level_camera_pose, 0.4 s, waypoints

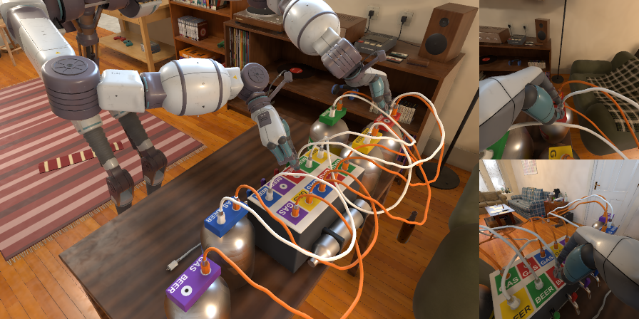R 145 561 689, 53 83 -15, -16 -7 -99, 0, tips 21 44 153, 25 74 155, 9 56 78. L 458 515 889, 48 82 -32, -51 -4 -86, 0, tips 19 -44 152, 24 -74 155, 9 -56 78. Base. Camera 781, -1 63 78, 100 1 0
R536640422553583485484493401000t500500500i500500500m500500500 L614629472548582468449496414000t500500500i500500500m500500500 B500500500

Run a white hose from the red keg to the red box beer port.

R537642421554583485484492402000t503520493i502479492 L615630472549581467449496414000t504482494i503518493
